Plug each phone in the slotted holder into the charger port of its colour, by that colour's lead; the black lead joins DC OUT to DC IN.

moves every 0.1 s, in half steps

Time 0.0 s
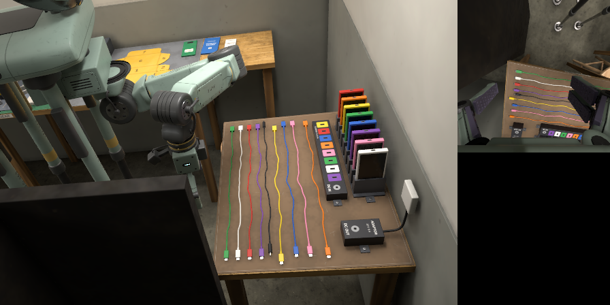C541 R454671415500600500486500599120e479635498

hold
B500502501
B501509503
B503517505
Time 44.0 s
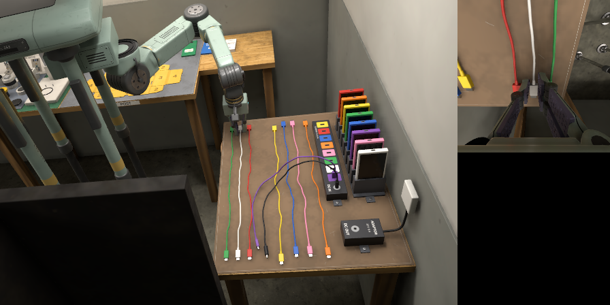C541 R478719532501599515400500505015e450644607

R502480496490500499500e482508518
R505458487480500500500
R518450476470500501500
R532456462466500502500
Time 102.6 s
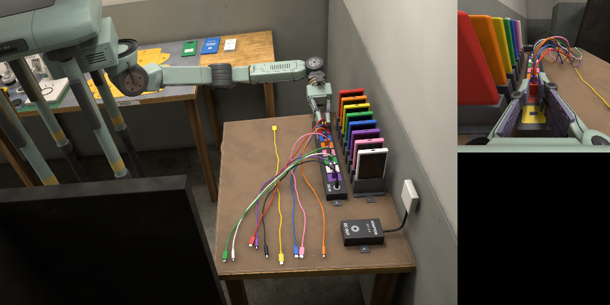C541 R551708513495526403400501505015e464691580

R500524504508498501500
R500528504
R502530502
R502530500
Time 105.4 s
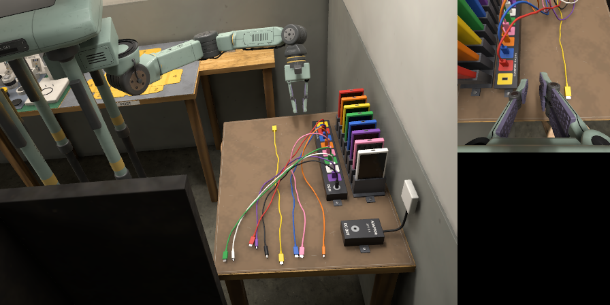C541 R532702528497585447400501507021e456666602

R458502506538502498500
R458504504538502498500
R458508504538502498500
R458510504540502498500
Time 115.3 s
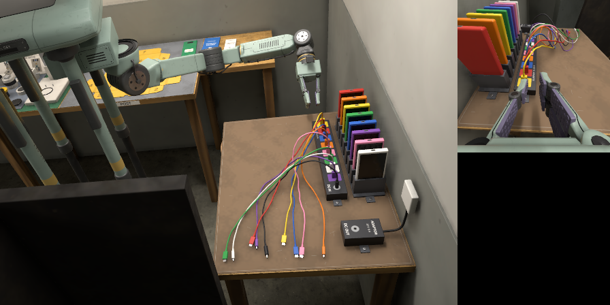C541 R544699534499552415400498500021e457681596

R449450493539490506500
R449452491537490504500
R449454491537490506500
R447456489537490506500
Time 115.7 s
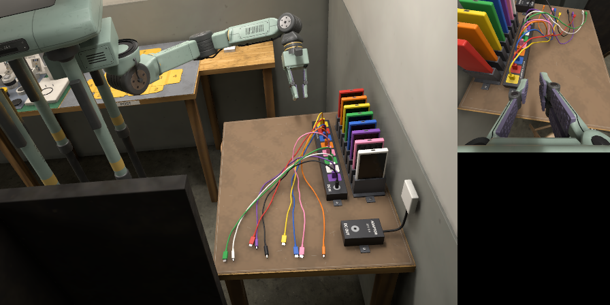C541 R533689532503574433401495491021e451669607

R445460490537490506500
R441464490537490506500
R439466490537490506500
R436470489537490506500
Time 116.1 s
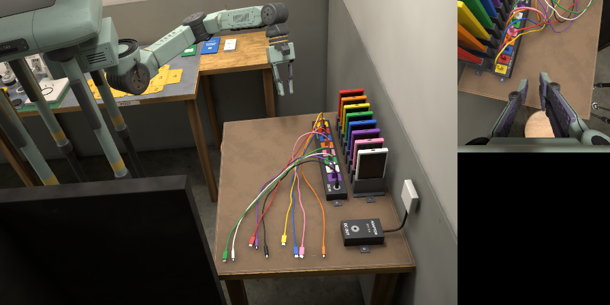C541 R520682530504590456402496481021e448652610

R434474487537490506500
R432478487537490506500
R430480487537490506500
R428482487537490506500
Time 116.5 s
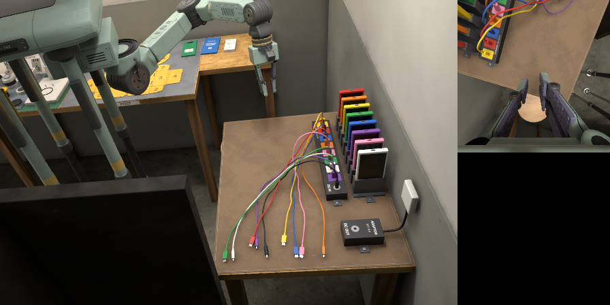C541 R506677527503598482404498473021e447635608

R430486487535490506500
R438490488529490507500
R461494494519494504500
R486498497
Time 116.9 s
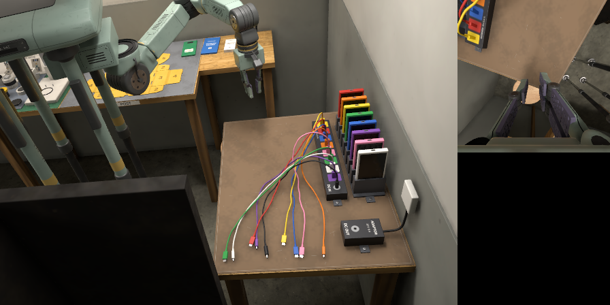C541 R495675526501600500406501467021e447623602

R500500500500500502500
hold
R500500500
B502496495
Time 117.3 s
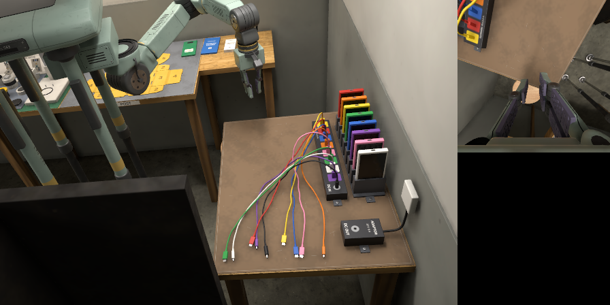C541 R495675525500600500406500467021e448623602

B505489486
B509481476
B512474467
B515468460
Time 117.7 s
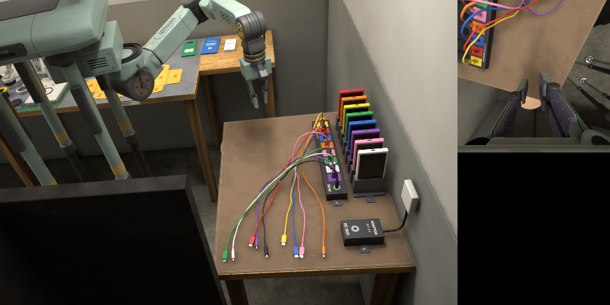C541 R500675506500600499403500475021e456623589

B517464454
B518461450
B519459447
B519458446
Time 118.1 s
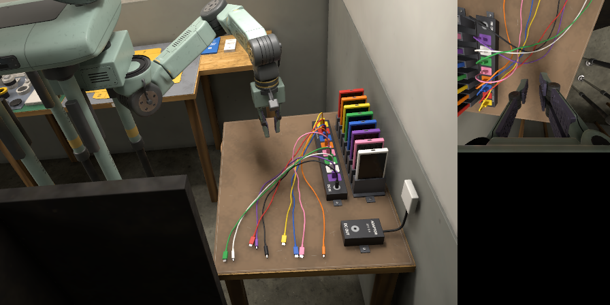C541 R506675466500600500401500489021e474623556

B518460450
B516464455
B514469460
B512475467
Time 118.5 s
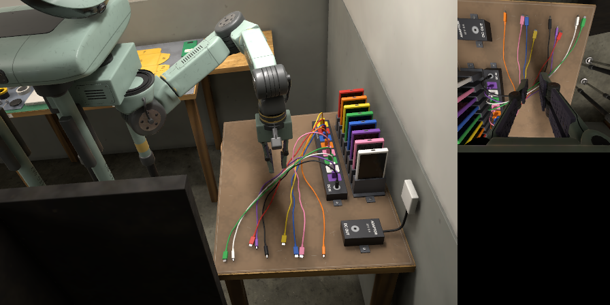C541 R505676432500600500400500502021e487623523

B509482476
B505489486
hold
hold
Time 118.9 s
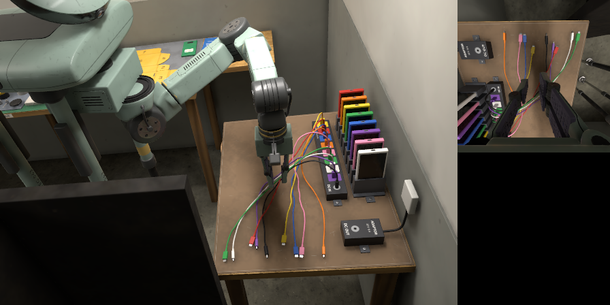C541 R504675422500600500400500506021e490623511

hold
hold
hold
hold
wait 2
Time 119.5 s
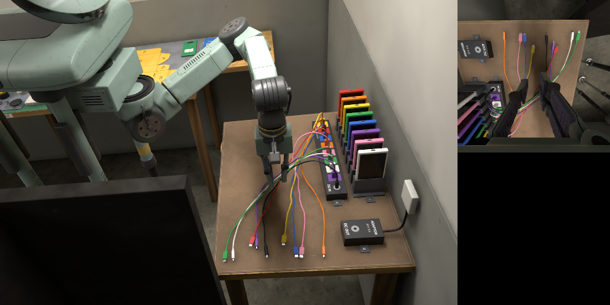C541 R505675423500600500400500506021e490623512

hold
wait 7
R486520496500506500500
R471542493500514500500
R459564488500520500500
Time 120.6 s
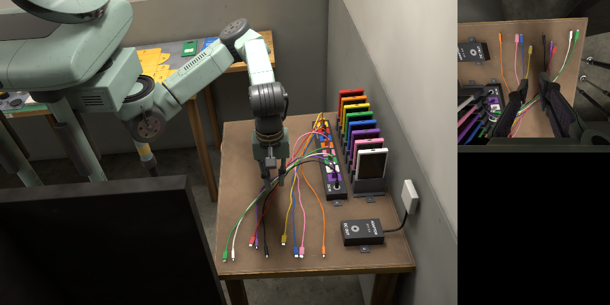C541 R502680422500600500401500510021e491625512

R451576485500522500500
R449584485500524500500
R450584484500522500500
R457574487500518500500
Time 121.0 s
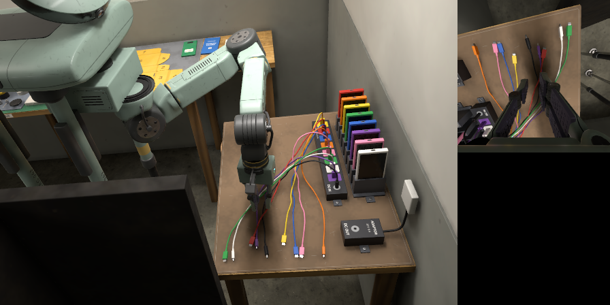C541 R491697419500600500404500526021e494632509

R467558490500514500500
R476546493500510500500
R484532495500508500500
R490516499
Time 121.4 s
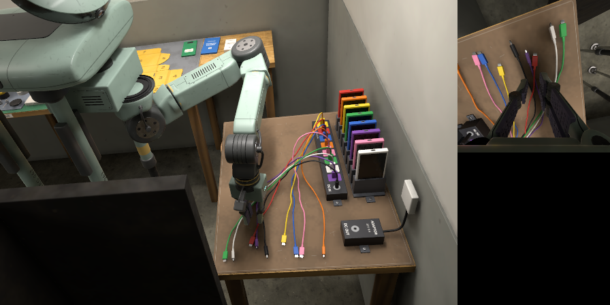C541 R486707417501600500406500534021e496636506

hold
R500500500
hold
hold
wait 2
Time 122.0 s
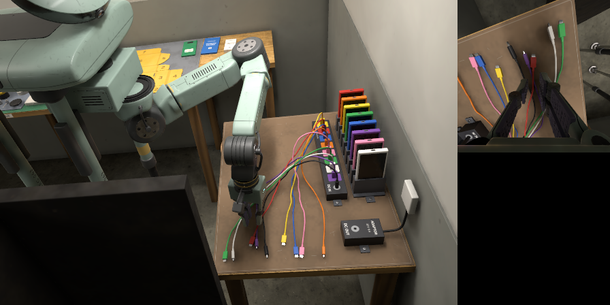C541 R485708417500600500406500535021e497637506

R491508480500500500496
R480516459
R471522443501502502500
R469526437
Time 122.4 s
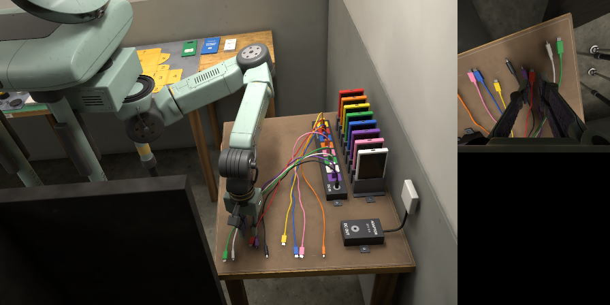C541 R481711408500600501407499536017e499638498

R476532452498502501500
R487534475
R495532491
R498526496
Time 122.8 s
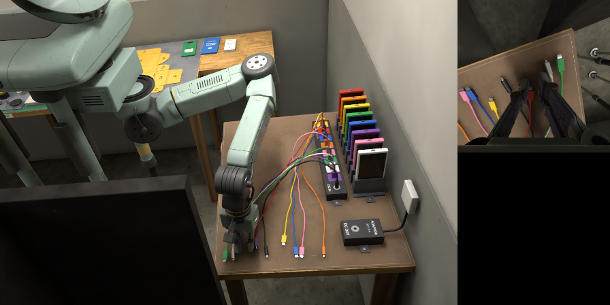C541 R478718403499600500407499536017e502641489

R500516500
R500508500
R504504500
R509502500
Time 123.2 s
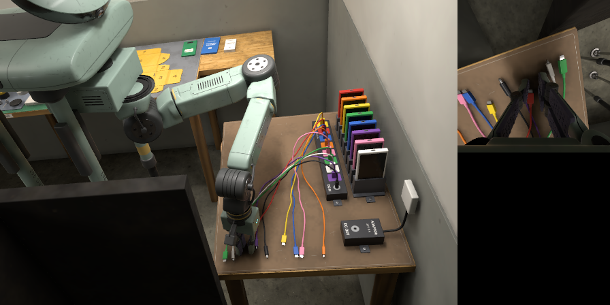C541 R479720403500600500407500536017e502642489

R512500505
R509500509
R508500514
R507500517
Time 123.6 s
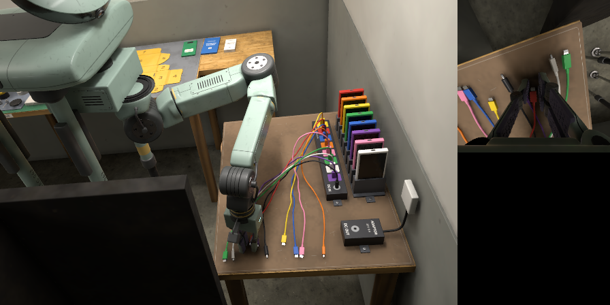C541 R481720405499600500407500536017e502643491

R504500520
R501500522
R498500526
R498500526
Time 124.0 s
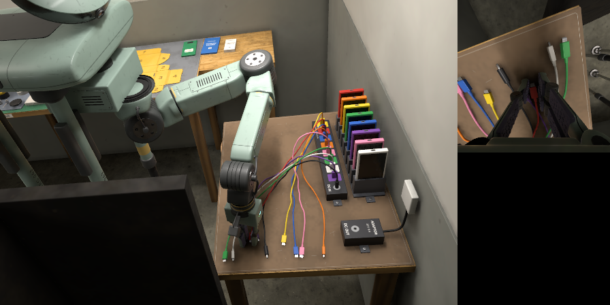C541 R481720410500600500407500536017e501642496

R502500524
R502500517
R503500510
R500500504
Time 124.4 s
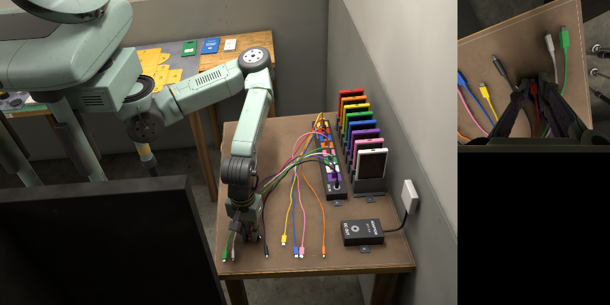C541 R481720413500600500407500536017e499642500

R501500502
hold
hold
hold
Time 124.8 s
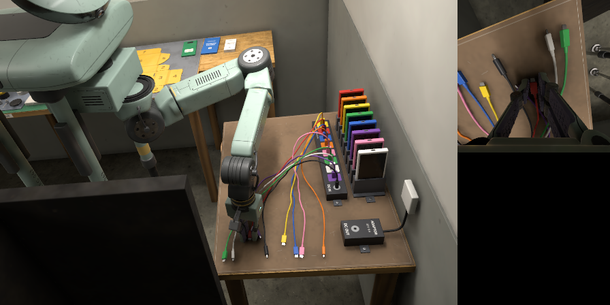C541 R481720413499600500407500536017e499642500

hold
hold
hold
hold
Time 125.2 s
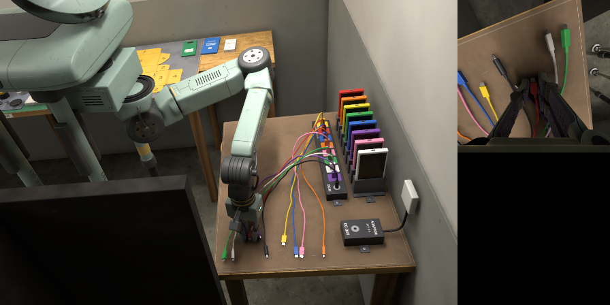C541 R481720413499600500407500536017e499642500

hold
hold
hold
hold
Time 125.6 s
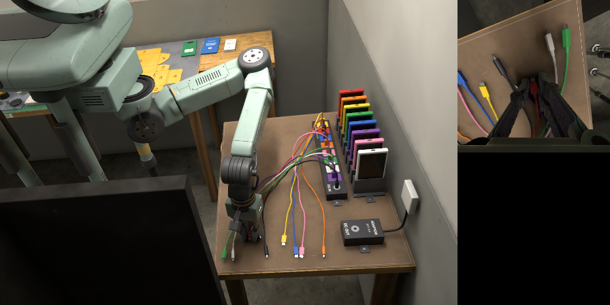C541 R481720413499600500407500536017e499642500

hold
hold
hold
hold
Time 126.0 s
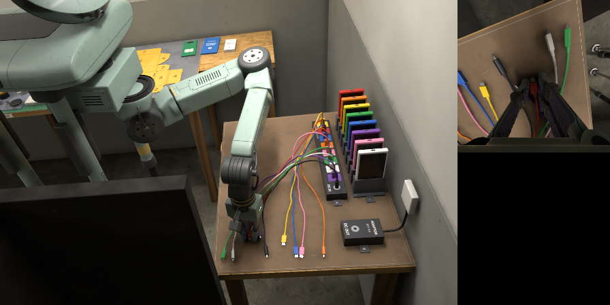C541 R481720413499600500407500536017e499642500

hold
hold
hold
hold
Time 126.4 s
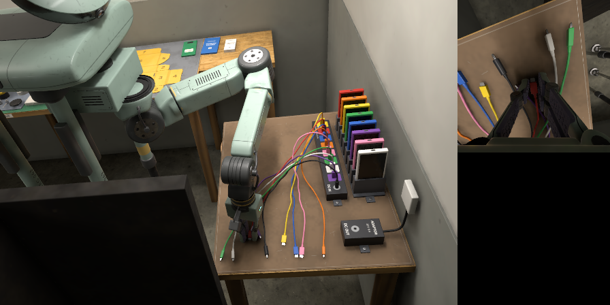C541 R481720413499600500407500536017e499642500

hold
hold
R500500500500500500483
hold
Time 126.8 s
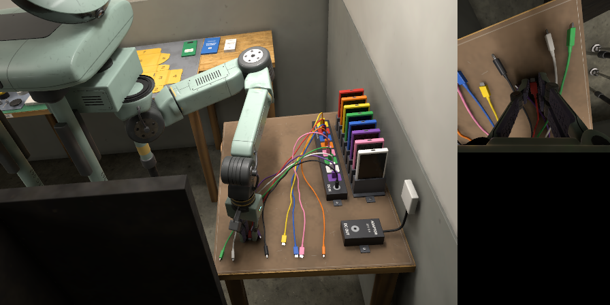C541 R481720413499600500407500536016e499642500

hold
hold
hold
hold
